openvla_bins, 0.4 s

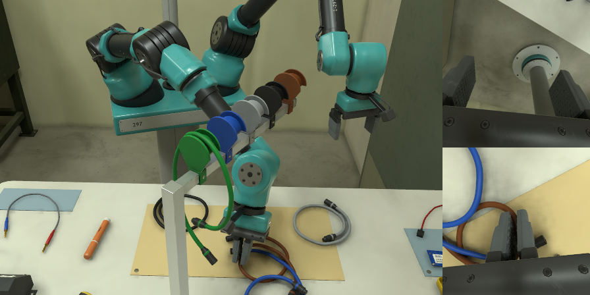R 43 233 951, -14 98 17, -95 -19 27, 7. L 337 -46 1136, -1 83 56, -96 14 -23, 94. Camera 758, 1 -83 -56

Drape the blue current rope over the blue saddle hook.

96 105 160 128 161 150 0 128 128 128 128 128 128 255
